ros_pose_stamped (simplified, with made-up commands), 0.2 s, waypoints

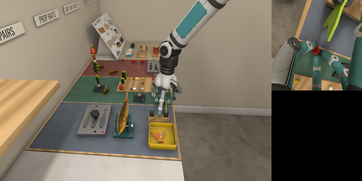R 574 -100 26, 1 9 -100, 99 -10 0, 21, tips 0 -19 146, 110 -36 131, 11 15 147, -11 15 147, -113 -37 129. Base. Camera 368 517 529, 41 -72 -56, -88 -48 -3
pose: {position: {x: 0.5736, y: -0.1004, z: 0.0257}, orientation: {x: -0.742, y: -0.669, z: -0.035, w: 0.030}}
gripper: {position: 0.0211}
thumb: {thumb_x: 0.0000, thumb_y: -0.0185, thumb_z: 0.1464}
index: {index_x: 0.1105, index_y: -0.0357, index_z: 0.1315}
middle: {middle_x: 0.0108, middle_y: 0.0150, middle_z: 0.1468}
ring: {ring_x: -0.0109, ring_y: 0.0153, ring_z: 0.1465}
little: {little_x: -0.1132, little_y: -0.0368, little_z: 0.1288}
base: {forward: 0.0000, left: 0.0000, turn_left: 0.000}

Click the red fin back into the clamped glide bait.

pose: {position: {x: 0.5735, y: -0.1004, z: 0.0257}, orientation: {x: -0.742, y: -0.669, z: -0.035, w: 0.030}}
gripper: {position: 0.0116}
thumb: {thumb_x: 0.0000, thumb_y: -0.0137, thumb_z: 0.1464}
index: {index_x: 0.1130, index_y: -0.0368, index_z: 0.1288}
middle: {middle_x: 0.0078, middle_y: 0.0111, middle_z: 0.1467}
ring: {ring_x: -0.0080, ring_y: 0.0115, ring_z: 0.1465}
little: {little_x: -0.1132, little_y: -0.0364, little_z: 0.1288}
base: {forward: -0.0001, left: 0.0000, turn_left: 0.000}
